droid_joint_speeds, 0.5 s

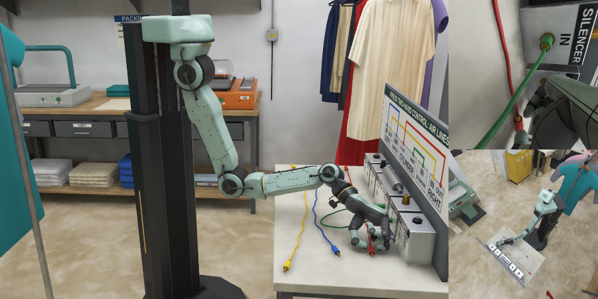R joints -22 14 94 -39 -60 -21, 708 87 15, 38 -69 -62, 87 49 0, 13, tips 23 34 129, 23 79 130, 8 52 90, -14 49 80. Torso joints 575. Base. Camera 1097 -962 707, -64 69 -34, 74 67 -2

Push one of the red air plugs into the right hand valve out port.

[-0.01, 0.00, -0.05, -0.04, 0.03, 0.06, 0.97, 0.000, 0.009, 0.000, 0.001, -0.015, 0.001, 0.000, 0.000, 0.000, 0.000, 0.000, 0.000, 0.000, 0.000, 0.000, 0.000]
